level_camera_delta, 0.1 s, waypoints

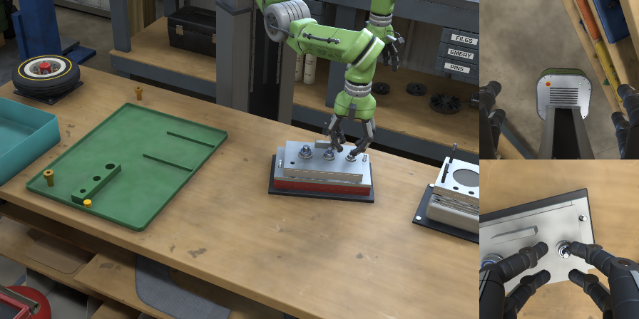R 283 867 1236, 1 100 0, 95 0 -32, 23, tips 19 -20 147, 18 19 147, -18 19 147, -18 -19 147. L 393 852 1582, 0 100 1, -84 0 -54, 126, tips 18 74 147, 18 -74 147, -18 -74 147, -18 74 147. Base. Camera 984, 1 60 80, 100 -2 0

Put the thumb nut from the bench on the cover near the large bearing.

R500490514498500499501t500500500i500500500m500500499r500501499 L500496514499500500500 B463519501
